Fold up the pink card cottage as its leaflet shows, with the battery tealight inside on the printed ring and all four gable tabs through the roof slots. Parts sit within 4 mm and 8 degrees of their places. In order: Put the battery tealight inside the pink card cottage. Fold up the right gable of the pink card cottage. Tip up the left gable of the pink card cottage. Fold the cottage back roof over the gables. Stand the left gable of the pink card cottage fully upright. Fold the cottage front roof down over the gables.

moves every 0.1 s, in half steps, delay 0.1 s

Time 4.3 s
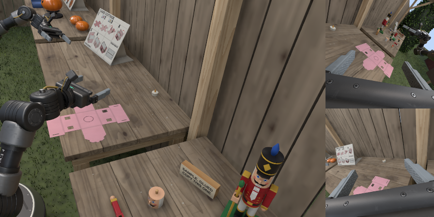C535 R450625450545515588588509454110e406659349 L375643583572518433441465427110e271649601

hold
B501500496
B505500485
B509500469
R504502499 L506502499 B513499454
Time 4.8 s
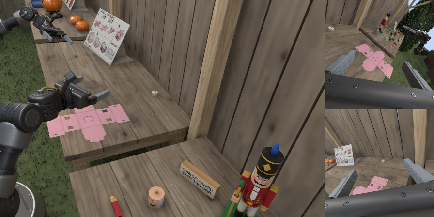C535 R450624446547515587587509451110e405659347 L379643581570518431439466429110e274649602

R505502497 L507502497 B517499443
B520499436
R498500498 B522499429
L500500500 B522498426
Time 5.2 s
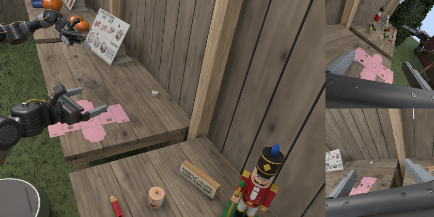C535 R453625423562515577577509437110e393659335 L407643569557518420427466441110e304649608

B521499429
B520499434
B517499442
B514499452
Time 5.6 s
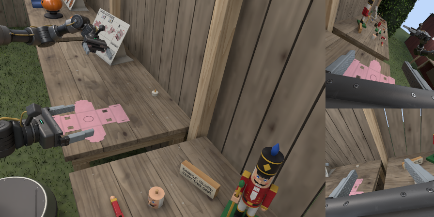C535 R451625396576515563562509422110e373659323 L436643548539518410417465457110e344649607

B510499467
R500498502 B506500483
R499498504 L497498504
R499498504 L497498505
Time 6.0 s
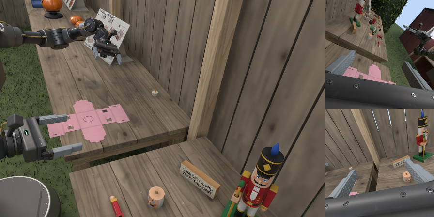C535 R449625385581515556556509417110e362659318 L447643538531518407413465464110e364649604

hold
L498500500
hold
hold
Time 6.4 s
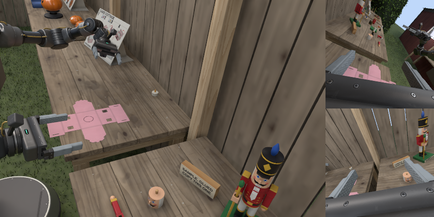C535 R449625386581515556556509417110e363659318 L446643538531518407413466464110e363649604

hold
R502506509 L509508506502496500500
R511518518 L522520513505490503491
R520534535498500502500 L540536522511480504500
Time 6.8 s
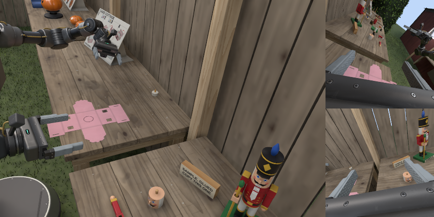C535 R450626387581515556556509417110e363659318 L448644539533519408414466462110e363649604

R527548548497500504500 L555550531515474505486
R533560562497500505500 L562558537517470507500
R535566570497502505500 L564558539519468508493
R535570572495502507500 L564560539521466506500
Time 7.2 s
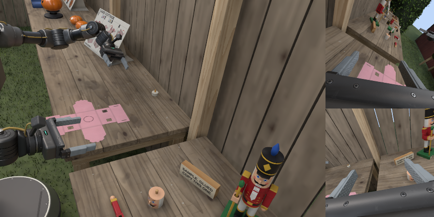C535 R456637398581519556555509417110e368659319 L459655546549531418425467443087e364649604

R530570573494500509500 L564558539519466506493
R527570577494500511500e572532547 L563560541519466508500
R527570579492500511500e575544562 L563558541519468508493
R525570580489500512500e578544571 L565560544519468506500
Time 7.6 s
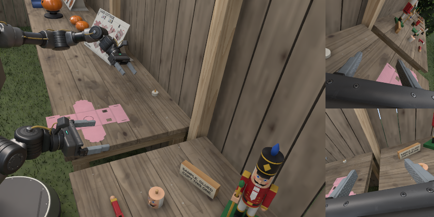C535 R463652414580527554554509416110e381662325 L473668554564544437443473422073e367650601

R518568581489502514500e577536575 L563558543519466506500
R514566584489502516500e580528581 L561558543521466508500
R510566584488502518500e579518583 L559558540519466508500
R505566585488502520500 L561558543519466506500
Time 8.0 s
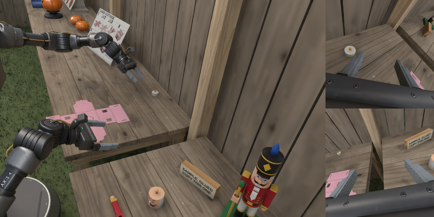C535 R467668434577541550551507415110e401672346 L488682564574556464467484407072e375651594

R499564587486502520500e589482587 L560558545519466506500
R492560590483502523500e601448587 L558554544519468506500
R487558587483502525500e604420594 L553552539519470506500
R479552584483502525500e598402601 L539536528515476505500
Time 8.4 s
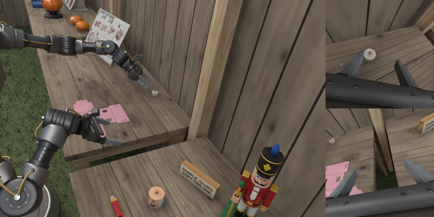C535 R466680451571555544549506413110e416667361 L499692573577562486487494401072e382651587

R471548582480502527500e594382611 L525524517509484504500
R464542580480502529500e580360622 L512510511504490501500
R456540579478504528500e558370636 L503504507
R451534574478504528500e536394634 L500500502
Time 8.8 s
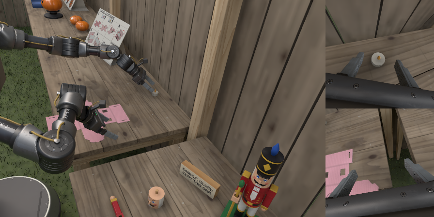C535 R460690469559573535547504412110e435644384 L503697576577564497497500400072e387650580

R451526564480502527500e513426619
R460516547485502522500e502448590
R472510529491502515500e499466557
R485504513495500507500e498486528 L500498498
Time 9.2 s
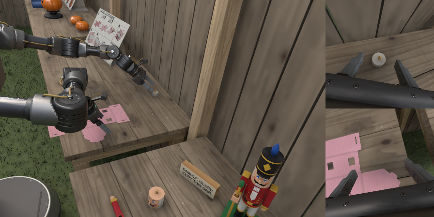C535 R451695481546586523544500410110e440625411 L503697576577564498497500400072e387651580

Re500496508
hold
hold
L506508499
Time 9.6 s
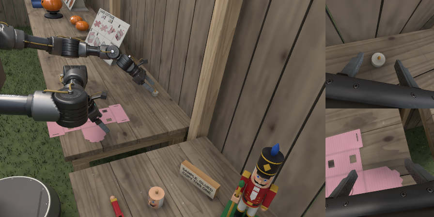C535 R450695482545587522545500411110e440624412 L504697576577564498497500400072e387651580

L510518500502500500500
L516530499
R500500500 L521534498
L519532498
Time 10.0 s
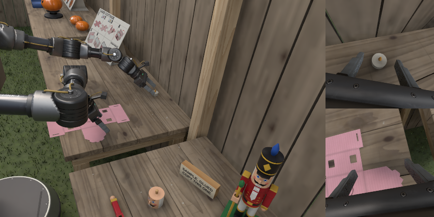C535 R450695482545587522545500411110e440624412 L506702576577564498497500400072e390650576

L515522499500500500500
L506512501
hold
hold
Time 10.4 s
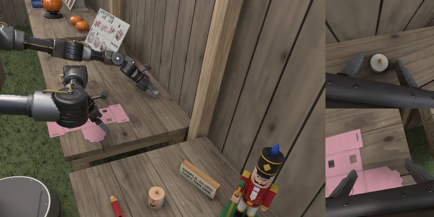C535 R450695482545587522545500411110e440624412 L509706576576564498497500400072e395649568

L500500500500500500460
L500500500500500500460
L500498498500500500460
hold
